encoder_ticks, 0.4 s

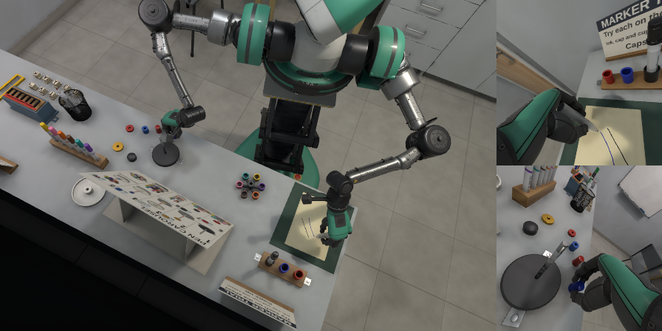R joints 49 98 -73 132 58 -98 157, 258 -453 39, -1 0 -100, -42 -91 0, 13, tips 15 32 124, 24 59 125, 7 60 125, -10 42 57, -22 41 52. L joints 75 41 -78 103 37 -85 86, 563 139 86, 0 -4 -100, -91 -40 2, 11, tips 16 -33 125, 23 -61 125, 6 -59 125, -10 -42 57, -22 -41 52. Torso joints 236. Base. Camera 848 -139 1072, -44 -1 -90, -16 98 7
2609,3160,1222,3550,2705,935,3830,13,15,32,124,24,59,125,7,60,125,-10,42,57,-22,41,52,2904,2513,1159,3218,2472,1080,3027,11,16,-33,125,23,-61,125,6,-59,125,-10,-42,57,-22,-41,52,236,0,0,2048

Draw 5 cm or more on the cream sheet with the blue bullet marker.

2676,3223,1292,3611,2795,918,3756,0,16,37,122,23,58,125,6,57,124,-10,41,58,-22,41,52,2937,2514,1203,3229,2563,1053,3042,0,16,-39,123,23,-59,124,7,-57,124,-10,-43,57,-21,-41,52,236,0,0,2048
